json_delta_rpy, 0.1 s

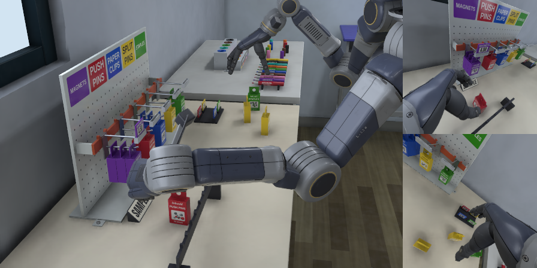R 461 -323 983, 0 0 -100, 100 0 0, 96, tips 15 -12 123, 21 106 124, 4 106 125, -13 107 122, -28 104 102. L 550 314 922, -16 -69 -71, -97 23 0, 59, tips 15 -10 125, 24 -83 125, 6 -84 126, -10 -41 66, -22 -39 59. Base. Camera 283 1089 1388, 22 -89 -40, -97 -22 -3

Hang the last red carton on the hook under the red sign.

{"left": {"position": {"x": -1.1, "y": -4.4, "z": -10.8}}}
